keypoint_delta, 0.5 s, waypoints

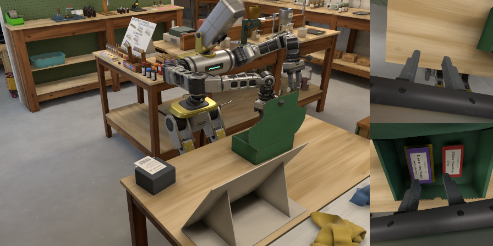R 355 705 1365, 8 100 -1, -74 5 -67, 40. L 552 627 1633, 14 97 -22, -83 -1 -56, 40. Base. Camera 842, 0 46 89, 100 1 0

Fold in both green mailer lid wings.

R368458426532483528578496498 L535506442437481485457493423 B500500500
